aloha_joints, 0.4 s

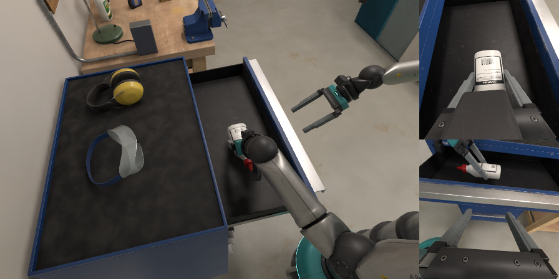R joints -8 58 -21 109 -97 26 -41, 391 -189 66, 58 58 -58, 71 -71 0, 80. L joints 27 6 -28 79 -148 61 159, 525 -23 50, 47 -47 -75, -71 -70 0, 63. Torso joints 356. Camera 330 393 710, 35 -46 -82, -84 -54 -6
[0.469, 0.109, -0.492, 1.387, -2.589, 1.070, 2.778, 0.79, -0.141, 1.019, -0.374, 1.898, -1.698, 0.451, -0.714, 1.00, 0.356]

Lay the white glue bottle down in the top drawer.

[0.454, 0.095, -0.496, 1.292, -2.579, 0.979, 2.725, 0.73, -0.142, 1.020, -0.373, 1.899, -1.699, 0.450, -0.713, 1.00, 0.356]
